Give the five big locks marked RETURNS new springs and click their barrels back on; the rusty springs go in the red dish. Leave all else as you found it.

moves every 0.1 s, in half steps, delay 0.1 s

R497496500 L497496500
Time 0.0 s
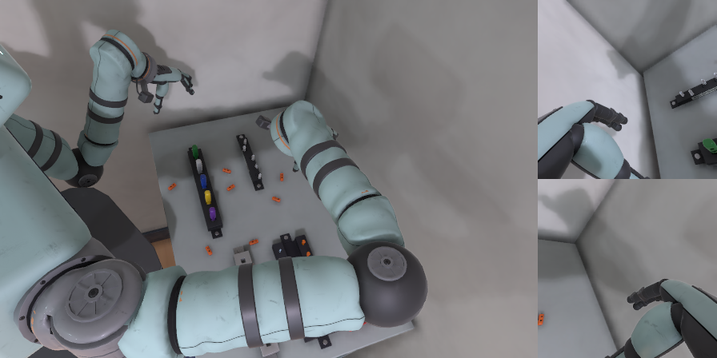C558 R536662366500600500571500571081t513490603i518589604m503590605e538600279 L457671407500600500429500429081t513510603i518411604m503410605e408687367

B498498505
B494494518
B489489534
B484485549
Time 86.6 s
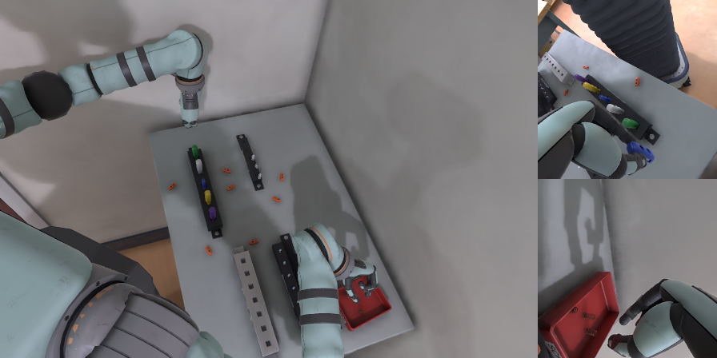C558 R565700304526580445590501543008t513525604i513554605m506537562e529665243 L465687408493591542485458589005t513473605i513449605m505462553e403642379

R444496582504480505500e496522562
R442496583504480505500e495522564
R441498581504478505500
R443498580504478505500
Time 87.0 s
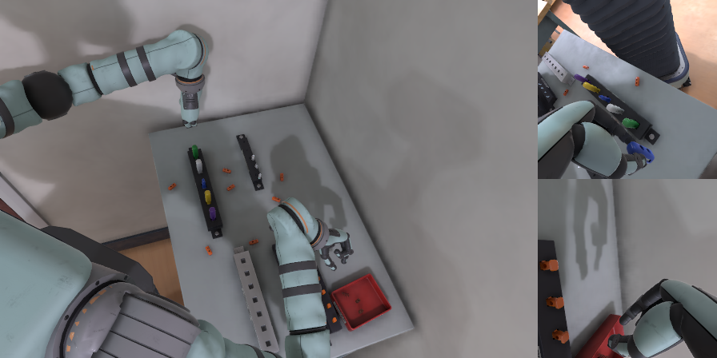C558 R552700324531582452581502558008t513525604i513554605m506537562e527672260 L465687408493591542485458589005t513473605i513449605m505462553e403643379

R444496582504480505500
R444496582506480504500e492504568
R444496582506478504500e496496566
R443498580504478505500e492496566
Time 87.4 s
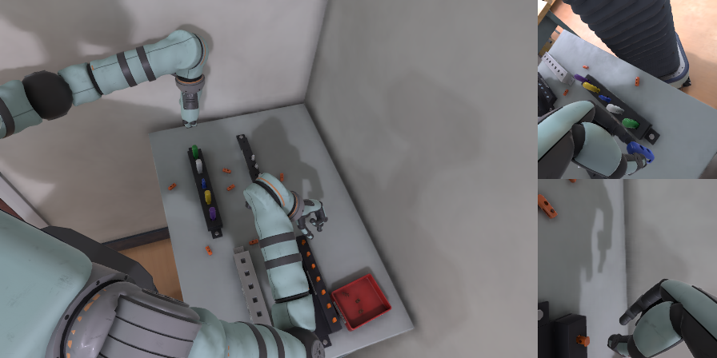C558 R540700343536584461571503570008t513525604i513554605m506537562e525674274 L465687408493591542485458589005t513473605i513449605m505462553e403642379

R443498580504480505500e490494567
R444496582505480506500
R444496582507478505500
R443496580506478504500
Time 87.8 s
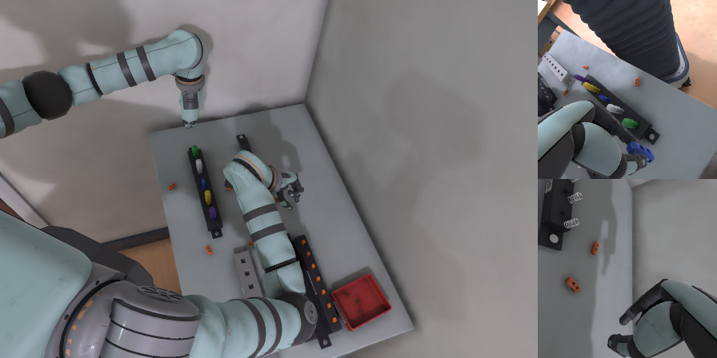C558 R528700362539587469559503581008t513525604i513554605m506537562e521672289 L465687408493591542485458589005t513473605i513449605m505462553e403642379

R443496580504478505500
R444498582505480506500e487476566
R445498579505480506500
R448498576504480505500
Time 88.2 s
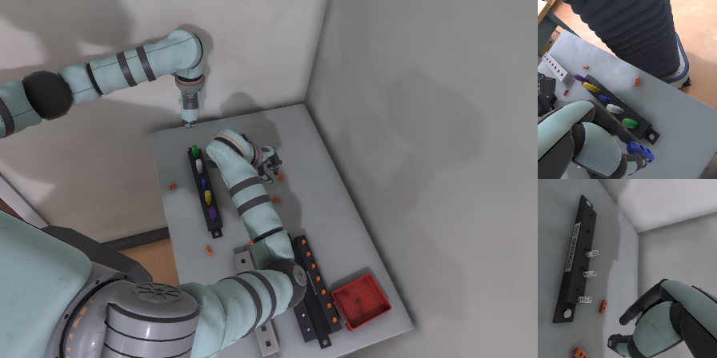C558 R516701381540589478546502589008t513525604i513554605m506537562e517668304 L465687408493591542485458589005t513473605i513449605m505462553e402643379

R456498565506482504500
R467500551506486504500
R476506534504492503500
R486508518
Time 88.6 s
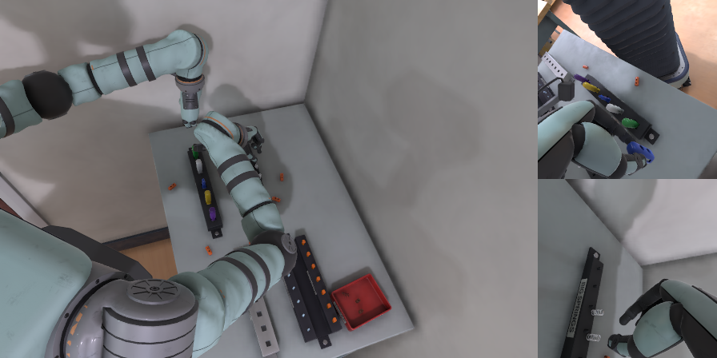C558 R508701394540590484535500594008t513525604i513554605m506537562e514665311 L465687408493591542485458589005t513473605i513449605m505462553e402643379

R493504508
hold
hold
hold
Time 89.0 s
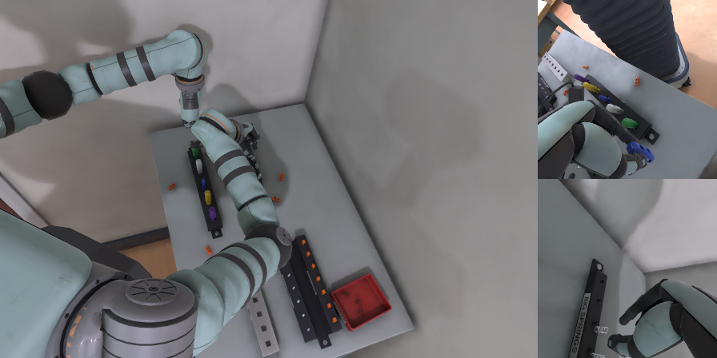C558 R506703396540590485534500594008t513525604i513554605m506537562e512665313 L465687408493591542485458589005t513473605i513449605m505462553e402643379

hold
Lt499493498i501507497
R501498497
hold
hold
